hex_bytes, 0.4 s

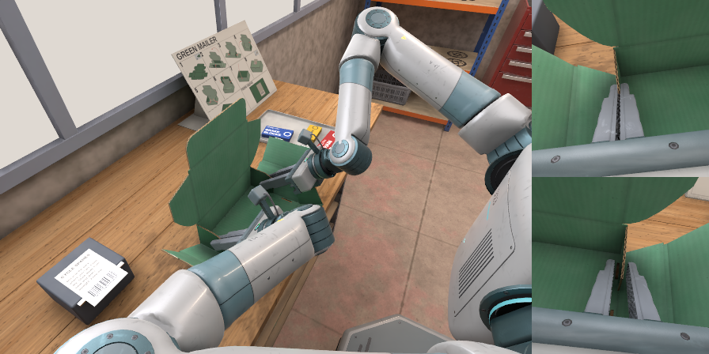R 3 566 617, -68 63 37, 47 0 88, 18. L -107 566 416, -68 63 37, 47 0 88, 2. Base. Camera 606, 0 66 75, 100 0 0

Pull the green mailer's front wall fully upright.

98180B63E7F35C77F2DB37FD8407FC8DF80274AFFF800800800
